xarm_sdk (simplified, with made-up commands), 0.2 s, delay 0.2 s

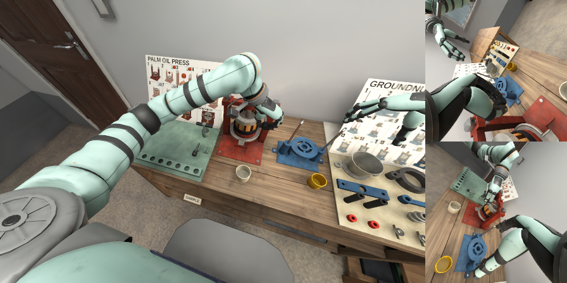R 466 -255 293, -1 0 -100, 50 87 0, 81, tips 13 -10 103, 18 89 104, 3 90 105. L 490 -29 215, 20 1 -98, 1 100 1, 15, tips 13 -25 104, 17 -52 105, 4 -53 105. Base. Head 18 46. Camera 151 23 569, 54 22 -82, 30 -95 -5
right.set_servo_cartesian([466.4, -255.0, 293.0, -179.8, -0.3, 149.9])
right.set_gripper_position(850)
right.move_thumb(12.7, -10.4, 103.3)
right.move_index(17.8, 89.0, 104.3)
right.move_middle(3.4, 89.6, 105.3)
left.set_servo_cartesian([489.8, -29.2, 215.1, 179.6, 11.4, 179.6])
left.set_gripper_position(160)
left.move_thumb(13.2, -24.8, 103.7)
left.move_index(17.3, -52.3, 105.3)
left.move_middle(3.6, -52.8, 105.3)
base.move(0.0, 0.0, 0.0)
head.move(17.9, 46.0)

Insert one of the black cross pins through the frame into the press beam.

right.set_servo_cartesian([466.2, -254.7, 293.2, -179.9, -0.3, 149.9])
right.move_thumb(12.6, -10.3, 103.3)
left.set_servo_cartesian([500.5, -49.6, 226.0, 180.1, 11.8, 179.8])
left.set_gripper_position(6)
left.move_thumb(14.7, -43.3, 97.4)
left.move_index(16.9, -39.9, 101.0)
left.move_middle(4.2, -45.1, 102.4)
head.move(17.8, 46.0)
